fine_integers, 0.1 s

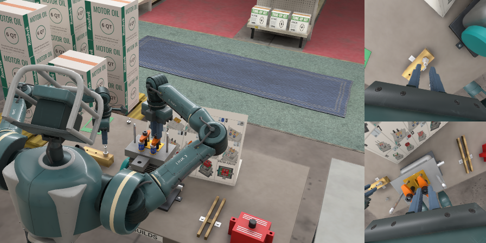R 441 -115 284, 0 -1 -100, -26 -96 1, 15. L 513 159 128, 0 0 -100, -87 -50 0, 22. Base. Camera -722 -667 1165, 79 31 -54, 39 -92 5
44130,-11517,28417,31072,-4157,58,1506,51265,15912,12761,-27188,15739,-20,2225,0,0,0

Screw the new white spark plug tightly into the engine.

44126,-11530,28425,29057,-11811,159,5,51252,15915,12738,-27187,15738,-20,2225,4,-6,0
